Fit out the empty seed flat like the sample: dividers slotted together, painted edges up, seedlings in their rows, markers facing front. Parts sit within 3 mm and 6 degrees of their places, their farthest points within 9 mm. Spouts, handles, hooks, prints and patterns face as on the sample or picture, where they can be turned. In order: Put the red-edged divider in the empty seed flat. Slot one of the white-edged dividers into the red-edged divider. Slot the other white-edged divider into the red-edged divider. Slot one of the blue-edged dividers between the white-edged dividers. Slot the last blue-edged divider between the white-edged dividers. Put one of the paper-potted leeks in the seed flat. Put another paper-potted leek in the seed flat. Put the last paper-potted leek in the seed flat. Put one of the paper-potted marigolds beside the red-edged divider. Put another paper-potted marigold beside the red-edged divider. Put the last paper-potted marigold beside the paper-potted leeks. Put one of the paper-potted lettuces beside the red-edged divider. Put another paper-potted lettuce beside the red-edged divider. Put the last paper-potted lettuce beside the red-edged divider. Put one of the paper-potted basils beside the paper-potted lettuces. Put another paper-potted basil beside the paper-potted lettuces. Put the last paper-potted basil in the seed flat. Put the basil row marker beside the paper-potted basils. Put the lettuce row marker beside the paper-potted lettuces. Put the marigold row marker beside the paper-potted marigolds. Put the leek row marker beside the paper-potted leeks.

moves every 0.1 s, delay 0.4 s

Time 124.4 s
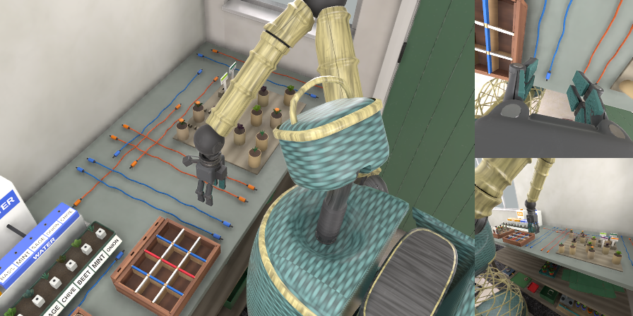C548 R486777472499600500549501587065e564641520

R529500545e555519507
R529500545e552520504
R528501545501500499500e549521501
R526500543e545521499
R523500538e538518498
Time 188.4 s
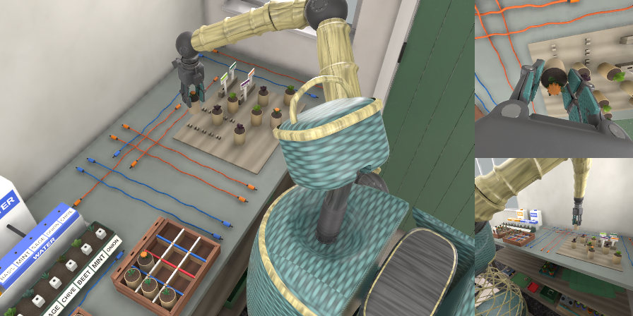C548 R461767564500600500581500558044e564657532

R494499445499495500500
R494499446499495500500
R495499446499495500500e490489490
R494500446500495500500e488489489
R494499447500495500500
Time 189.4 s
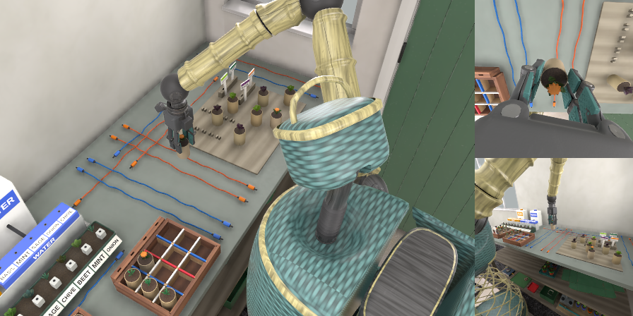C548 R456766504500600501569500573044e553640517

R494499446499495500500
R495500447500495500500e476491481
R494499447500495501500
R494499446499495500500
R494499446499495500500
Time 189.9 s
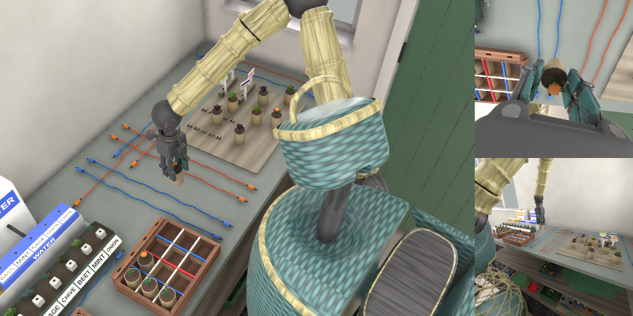C548 R453766475501600500561499579044e541633506

R494500446499496500500
R494500446499496500500
R494501447499496500500
R494504448499496501500
R494508448
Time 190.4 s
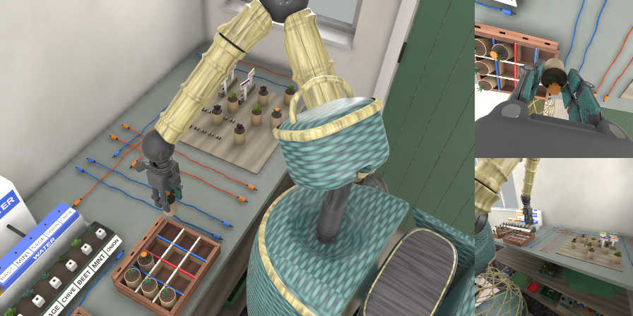C548 R451766445500600501554499584044e526628492

R495515453499499500500
R496521461
R497525475
R498524487
R499518495
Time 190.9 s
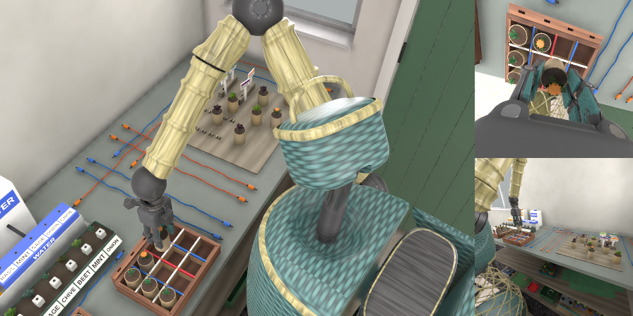C548 R449770417500600500549500587044e510626473

R499511499
R500505500
hold
R500500500
hold
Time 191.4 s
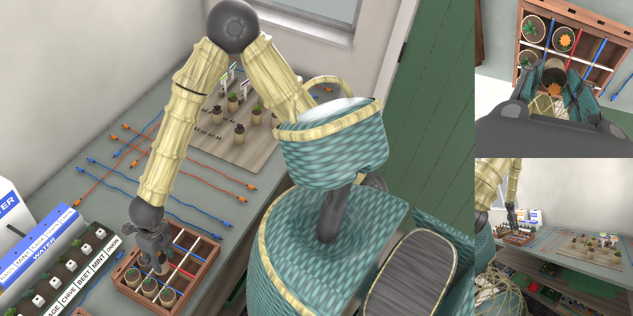C548 R448781409500600500549500587044e500630464

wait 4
R500500501
hold
R501500500
hold
hold
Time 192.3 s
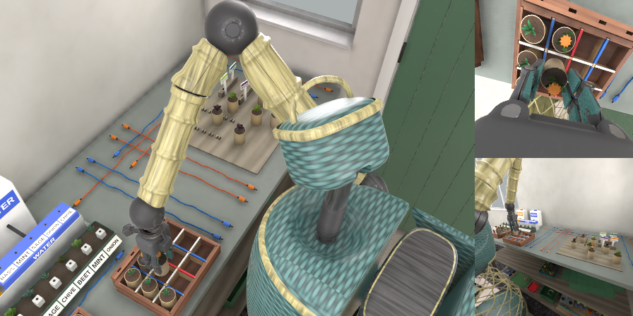C548 R448781409500600500549500587044e499630464

R500502500
R501506500
R501512500
R501517500
R501520500
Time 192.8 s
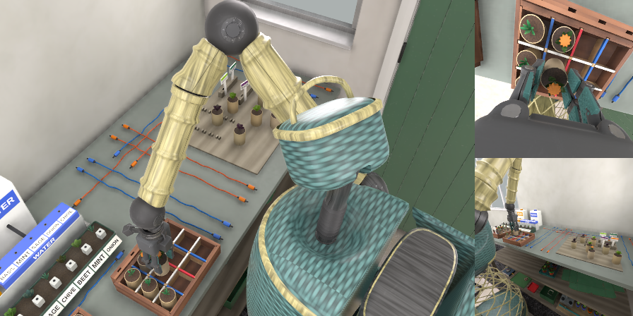C548 R448782409500600500549500587044e499630464

R501520500
R500516499
R500510500
R500506500
R500504500
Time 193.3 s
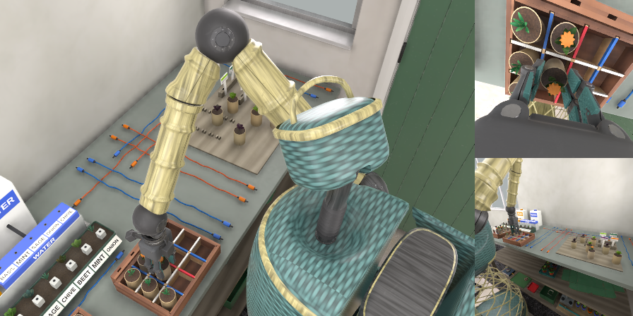C548 R448791409500600500549500587044e493634459

hold
hold
hold
R500500500500500500505
hold
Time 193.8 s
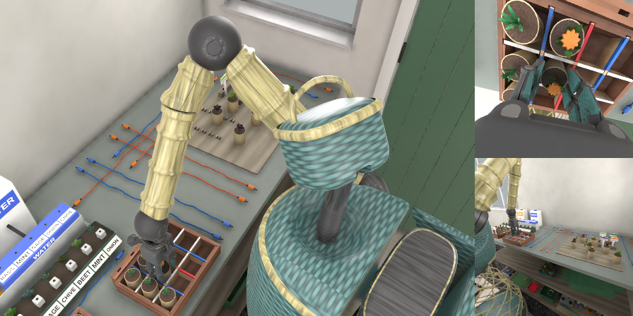C548 R448795409500600500549500587044e490635457

hold
hold
hold
hold
R500498499
R500494499
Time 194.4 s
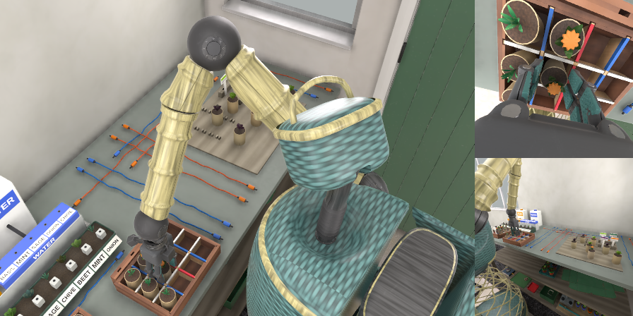C548 R448795409500600500549500587049e490636457

R501487500
R501481500
R501475503
R503468507
R510470518500501500500
R520479534500502500500
R525488544500505499500
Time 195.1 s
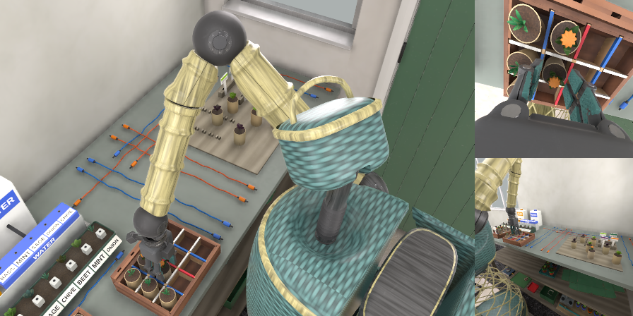C548 R449788409500600500549500587049e496632461

R527494547500507499500e537494534
R527497548500508499500
R527499548500509499500
R528500548500510499500
R528500548500510499500
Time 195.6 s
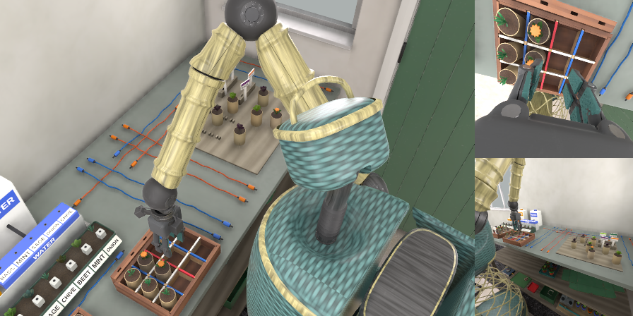C548 R457776426500600499554501584049e516625478

R527500547500510499500
R527500548500510499500
R527500548501510499500
R527501549501510499500
R527500548500510499500
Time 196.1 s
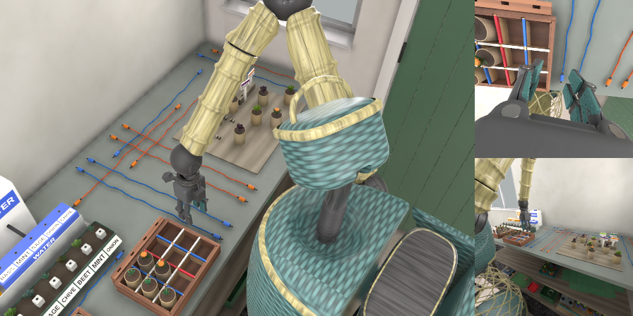C548 R472776452500600498568502573049e538625494

R527500548500509499500
R527500548501509499500
R526500548501510499500
R526500548501510499500e543509512
R527500549501510499500e543511511
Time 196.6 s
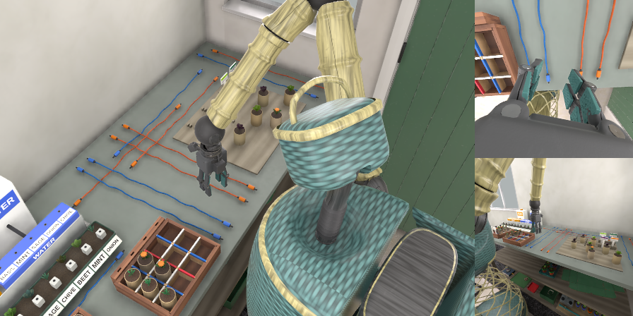C548 R486776479501600496580502559049e562627507

R527500550500510499500e540510508
R527499549500510499500e537509506
R527499549501510499500e534510505
R527500549501510499500
R527500550501510499500
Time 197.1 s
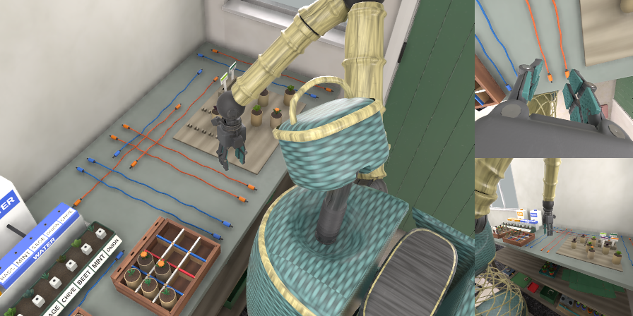C548 R501776506500600495590502544049e587634514

R527500550501510499500
R527499549500509499500e524512503
R527499549500510499500e523513503
R527500549501510499500e518512503
R527500549501509498500e515511503
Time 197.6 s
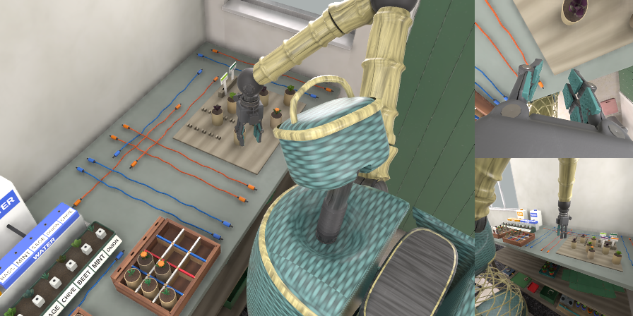C548 R515776533500600494596502526049e605640517

R526499548501508499500
R525499546501507499500
R523499541501505499500
R518499533501503499500
R513499523
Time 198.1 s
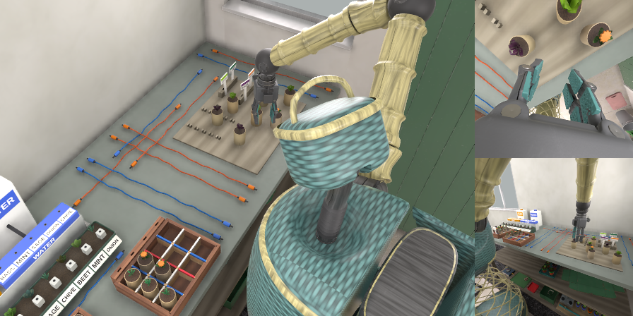C548 R530776559500600493600501509049e617648520

R508498514e504506503
R504499507e503504502
R501499503
R500499501
hold
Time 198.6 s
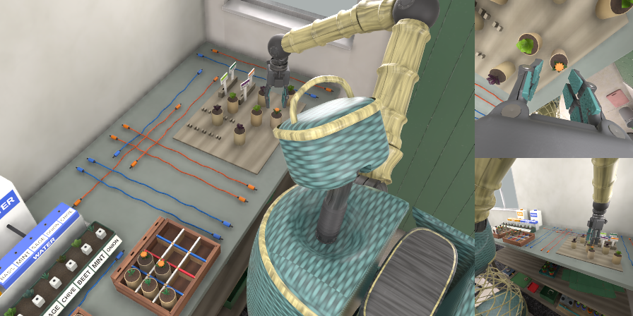C548 R539776577500600493600500503049e621653522

hold
hold
R500502500500500500515
R500506499
R501512499499501500500
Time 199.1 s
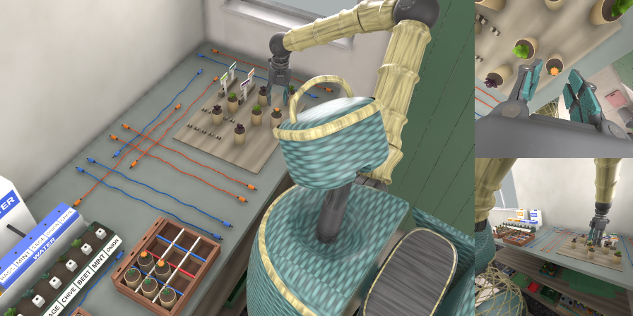C548 R540776579500600493600500503049e621653522

R501518499
R500525498
R500528497
R500525497
R500520498
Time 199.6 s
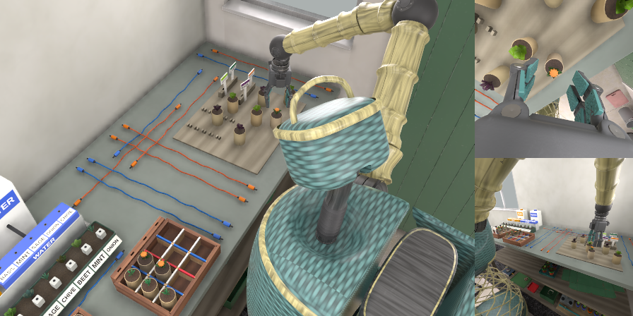C548 R541781579500600492600500502064e620656524

R499513498e499508505
R500508498
R500503499
hold
hold
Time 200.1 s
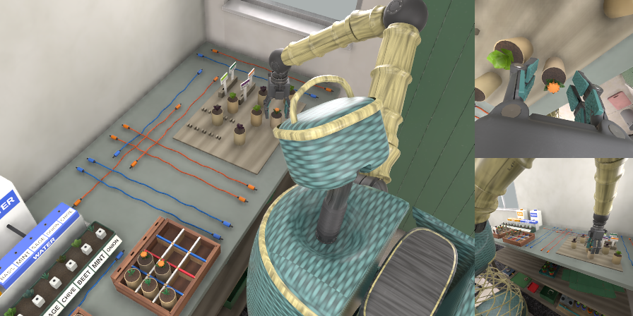C548 R540794578500600492600500502064e617661529

hold
hold
R500500499500500500478
hold
hold
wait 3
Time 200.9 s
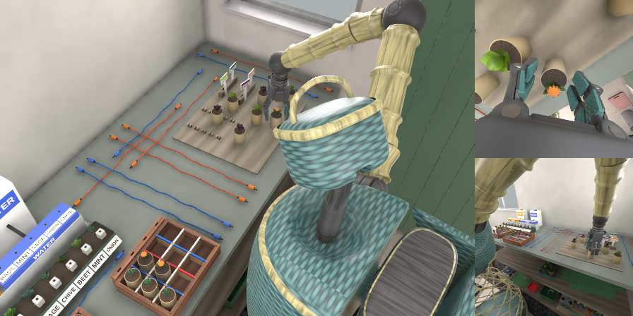C548 R541795578500600492600500502064e617661529

hold
hold
hold
hold
hold
hold
